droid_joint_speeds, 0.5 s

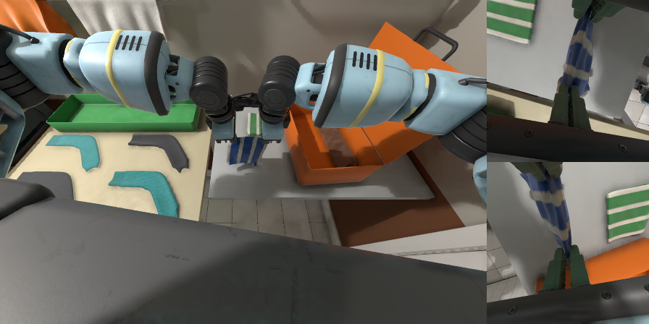R joints 118 14 -96 95 80 -81 -18, 517 -5 926, 21 3 -98, 96 16 21, 9. L joints 125 33 -105 110 82 -69 -2, 502 96 926, 23 -12 -97, -97 -15 -21, 3. Torso joints 414. Base. Head 9 57. Camera 178 11 1307, 53 9 -84, 16 -99 0

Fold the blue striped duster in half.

[-0.05, -0.19, 0.00, -0.39, -0.31, 0.29, -0.14, 0.96, 0.04, 0.03, -0.12, -0.18, -0.36, 0.06, -0.05, 1.00, 0.002, 0.000, 0.000, 0.000, 0.00, 0.00]
